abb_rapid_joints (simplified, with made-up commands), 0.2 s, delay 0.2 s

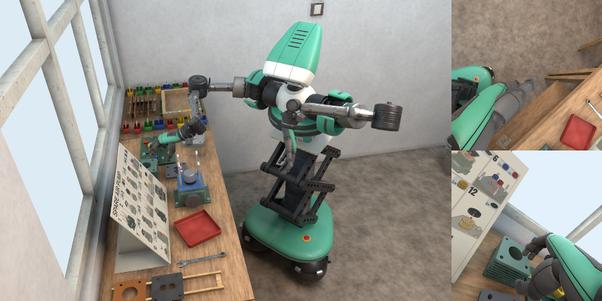R joints 112 52 -101 102 36 -94 100, 637 -323 112, 26 -28 -92, 60 -70 38, 46, tips 15 17 124, 23 77 125, 6 77 125, -10 40 66, -21 39 60. L joints 150 58 -111 131 -83 85 29, 469 159 209, 75 -35 -56, 30 -57 76, 10, tips 69 -88 87, 29 -110 120, 5 -116 127, -18 -109 121, -41 -93 105. Torso joints 167. Base. Camera 1450 824 1057, -61 -56 -56, -66 75 -4
T_ROB_R: MoveAbsJ [111.6,51.7,-101.3,101.6,35.6,-94.1,99.8], v10, fine, tool0;
T_ROB_R: g_MoveTo 45.6;
T_ROB_R: Set_thumb [15.2,16.8,124.2];
T_ROB_R: Set_index [23.5,77.5,125.2];
T_ROB_R: Set_middle [6.4,77.4,125.0];
T_ROB_R: Set_ring [-9.9,40.2,66.1];
T_ROB_R: Set_little [-20.9,38.8,59.9];
T_ROB_L: MoveAbsJ [150.0,58.0,-110.8,131.3,-83.4,84.5,28.5], v10, fine, tool0;
T_ROB_L: g_MoveTo 10.1;
T_ROB_L: Set_thumb [68.9,-87.9,86.9];
T_ROB_L: Set_index [29.3,-109.5,119.9];
T_ROB_L: Set_middle [5.4,-116.4,126.6];
T_ROB_L: Set_ring [-17.9,-109.3,121.3];
T_ROB_L: Set_little [-41.3,-93.0,104.8];
Set_torso [166.8];
Set_base [0.0,0.0,0.0];

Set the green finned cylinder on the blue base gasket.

T_ROB_R: MoveAbsJ [109.2,49.7,-104.1,97.3,27.8,-92.6,102.7], v100, fine, tool0;
T_ROB_R: Set_thumb [15.3,17.0,124.4];
T_ROB_R: Set_middle [6.4,77.5,125.1];
T_ROB_R: Set_ring [-9.9,40.2,66.0];
T_ROB_R: Set_little [-20.6,38.8,60.0];
T_ROB_L: MoveAbsJ [150.0,58.1,-110.8,131.4,-83.4,84.5,28.5], v10, fine, tool0;
T_ROB_L: Set_thumb [68.3,-87.2,86.9];
T_ROB_L: Set_index [29.3,-109.6,119.9];
T_ROB_L: Set_middle [5.5,-116.2,126.6];
T_ROB_L: Set_ring [-18.0,-109.3,121.3];
T_ROB_L: Set_little [-41.4,-93.4,105.0];
Set_base [-0.1,0.0,0.0];
